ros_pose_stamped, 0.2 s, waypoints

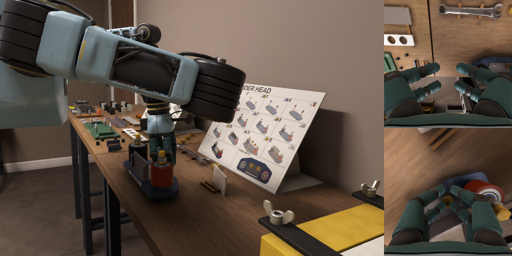R 361 -39 72, 11 -7 -99, -56 -83 0, 7, tips 19 -11 131, 19 11 131, -19 10 132, -19 -12 131. L 423 261 205, 0 -1 -100, 2 -100 1, 24, tips 19 20 109, 19 -20 109, -19 -19 109, -19 20 109. Base. Camera 62 -745 334, 46 86 -21, 88 -47 3
right_pose: {position: {x: 0.3607, y: -0.0387, z: 0.0722}, orientation: {x: 0.954, y: -0.293, z: 0.063, w: 0.020}}
right_gripper: {position: 0.0068}
right_thumb: {thumb_x: 0.0187, thumb_y: -0.0115, thumb_z: 0.1312}
right_index: {index_x: 0.0186, index_y: 0.0115, index_z: 0.1308}
right_middle: {middle_x: -0.0186, middle_y: 0.0104, middle_z: 0.1315}
right_ring: {ring_x: -0.0186, ring_y: -0.0119, ring_z: 0.1315}
left_pose: {position: {x: 0.4227, y: 0.2610, z: 0.2055}, orientation: {x: 1.000, y: 0.008, z: 0.000, w: 0.003}}
left_gripper: {position: 0.0237}
left_thumb: {thumb_x: 0.0186, thumb_y: 0.0199, thumb_z: 0.1092}
left_index: {index_x: 0.0186, index_y: -0.0200, index_z: 0.1094}
left_middle: {middle_x: -0.0186, middle_y: -0.0195, middle_z: 0.1091}
left_ring: {ring_x: -0.0186, ring_y: 0.0195, ring_z: 0.1093}
base: {forward: 0.0000, left: 0.0000, turn_left: 0.000}

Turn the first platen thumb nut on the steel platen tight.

right_pose: {position: {x: 0.3636, y: -0.0281, z: 0.0764}, orientation: {x: 0.996, y: 0.009, z: 0.094, w: -0.003}}
right_gripper: {position: 0.0067}
right_thumb: {thumb_x: 0.0191, thumb_y: -0.0117, thumb_z: 0.1310}
right_index: {index_x: 0.0186, index_y: 0.0117, index_z: 0.1309}
right_middle: {middle_x: -0.0186, middle_y: 0.0121, middle_z: 0.1312}
right_ring: {ring_x: -0.0186, ring_y: -0.0116, ring_z: 0.1312}
left_pose: {position: {x: 0.4229, y: 0.2612, z: 0.2054}, orientation: {x: 1.000, y: 0.003, z: 0.001, w: 0.001}}
left_gripper: {position: 0.0239}
left_thumb: {thumb_x: 0.0186, thumb_y: 0.0201, thumb_z: 0.1092}
left_index: {index_x: 0.0186, index_y: -0.0202, index_z: 0.1093}
left_middle: {middle_x: -0.0186, middle_y: -0.0198, middle_z: 0.1082}
left_ring: {ring_x: -0.0186, ring_y: 0.0197, ring_z: 0.1085}
base: {forward: 0.0001, left: -0.0003, turn_left: 0.000}
